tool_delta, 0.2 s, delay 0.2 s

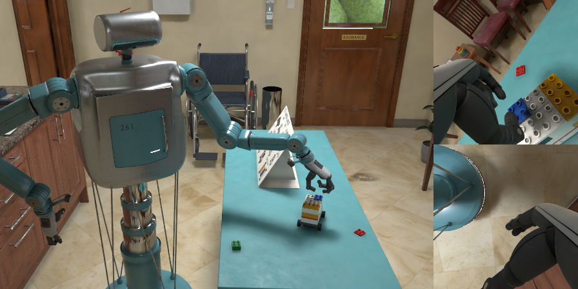R -604 941 1375, 3 55 83, -9 83 -55, 96, tips 15 -12 123, 21 106 124, 4 106 125. L 402 859 1478, 1 100 0, -93 1 38, 14, tips 18 -27 106, 17 -67 107, 7 -44 74. Base. Camera 1707, 0 40 92, 100 0 0

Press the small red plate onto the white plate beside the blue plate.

R500500500t500500500i500500500m500500500 L500500494500500500500t500499500i500500500m500500500
